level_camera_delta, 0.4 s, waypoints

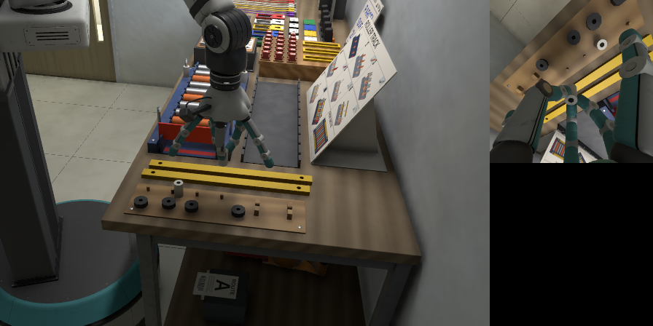R -15 504 780, 1 100 0, 13 0 99, 14, tips 0 -14 145, 99 -32 140, 9 11 145, -9 13 145, -99 -32 140. Base. Camera 1425, 3 56 83, 100 -6 0

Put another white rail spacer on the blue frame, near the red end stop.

R443483577500490501486t500515491i492502505m492489492r508489492l507502503 B500500500
